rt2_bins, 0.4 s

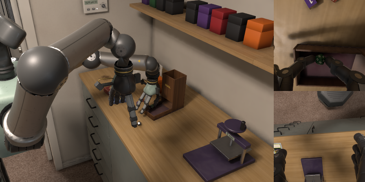R 399 -264 1214, 0 0 -100, 0 100 0, 126, tips 0 -75 145, 23 74 147, 0 74 147, -23 74 147. L 722 114 920, 1 1 -100, 99 16 1, 17, tips 0 20 145, 23 -89 140, 0 -15 146, -23 -89 140. Camera 112 -949 1724, 38 78 -50, 90 -44 0

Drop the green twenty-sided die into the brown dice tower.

0 128 128 128 128 128 128 0 128 128 128 128 128 128 128 128 128 128 128 128 128 128 156 138 119 88 249 128 128 128 128 131 129 128 128 128 128 128 128
